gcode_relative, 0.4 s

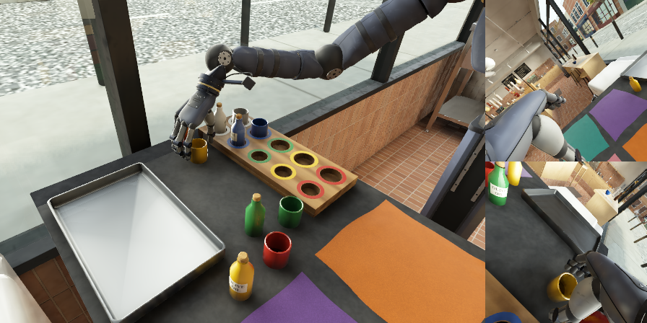R 598 -497 41, 0 0 -100, 97 22 0, 77, tips 15 1 125, 21 92 126, 4 92 125, -13 93 121, -27 90 109. L 509 190 322, 41 -9 -91, -89 19 -42, 96, tips 15 12 123, 21 -106 124, 4 -106 125, -13 -107 122, -28 -104 102. Base. Camera 948 45 479, -55 -58 -60, -75 66 4

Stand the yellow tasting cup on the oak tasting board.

T1 G91 G1 X-0.6 Y0.6 Z-0.3 A0.4 B0.4 C0.0 S52.9
T1 M100 (thumb) 0.1 5.4 0.1
T1 M100 (index) 0.0 -7.0 0.0
T1 M100 (middle) 0.0 -7.1 0.1
T1 M100 (ring) 0.0 -6.0 0.0
